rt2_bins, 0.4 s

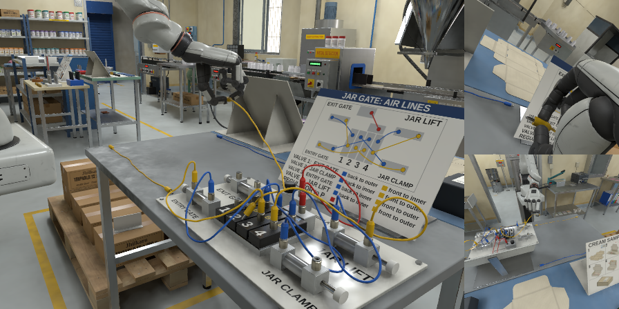R 650 -87 231, 29 -12 -95, 87 -39 31, 0, tips 24 52 153, 27 79 156, 9 64 89, -14 61 79, -31 60 72. Base. Camera -2 -849 390, 63 72 -29, 76 -65 2

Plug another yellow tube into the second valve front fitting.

0 128 143 181 127 106 125 255 128 128 128 128 128 128 128 128 128 128 128 128 128 128 128 128 128 128
